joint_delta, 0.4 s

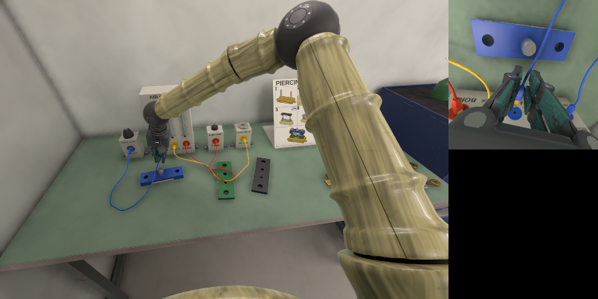R joints 120 4 50 92 -63 -43 75, 767 177 81, 18 17 -97, 4 98 18, 14. Torso joints 666. Base. Camera 135 -12 622, 76 -10 -64, -14 -99 0

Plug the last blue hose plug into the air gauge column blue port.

R476500503477486498466486 B500500500
